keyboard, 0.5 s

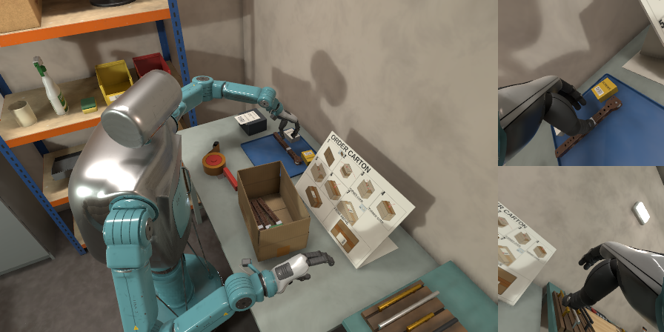R 169 785 409, 76 61 24, 59 -80 14, 70, tips 15 4 125, 21 89 125, 4 90 125. L 164 893 1118, -1 99 -15, -95 -5 -30, 33, tips 15 -23 124, 21 -71 125, 4 -71 125. Base. Camera 1795, -1 70 72, 100 2 0

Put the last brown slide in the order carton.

L> d4 f10 w32 i6 q5 j1
